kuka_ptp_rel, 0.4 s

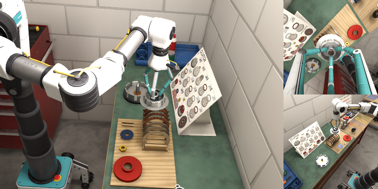R joints 86 29 -78 95 87 -101 -132, 613 -91 277, 0 -1 -100, -95 -30 0, 28, tips 0 -19 198, 18 11 199, -18 12 199. Torso joints 499. Base. Camera 531 -932 977, 2 77 -64, 100 2 7

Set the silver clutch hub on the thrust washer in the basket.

PTP_REL {A1 0.15, A2 -9.68, A3 -0.53, A4 -2.18, A5 -0.12, A6 0.02, A7 2.40}
GRIP(31.4)
SET_thumb({thumb_x 0.0, thumb_y -2.2, thumb_z 1.2})
SET_index({index_x -1.0, index_y 0.6, index_z -1.5})
SET_middle({middle_x 0.1, middle_y -1.6, middle_z -0.7})
